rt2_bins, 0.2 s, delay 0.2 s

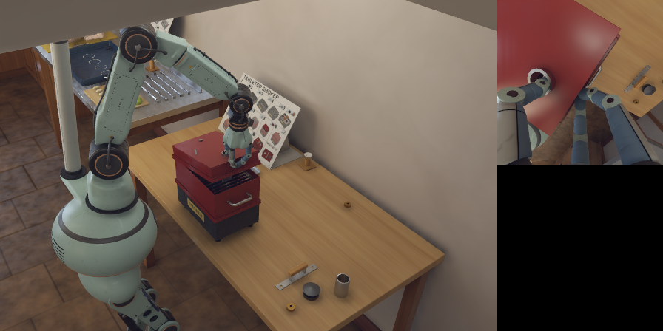R 362 -148 324, 0 7 -100, -3 -100 -7, 25, tips 0 -51 147, 6 2 146, -4 2 146. Base. Camera -435 -1283 1301, 49 65 -58, 81 -59 2

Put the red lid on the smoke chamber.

0 129 124 113 141 128 129 183 128 128 128 128 128 128 128 128 128 128 128 128
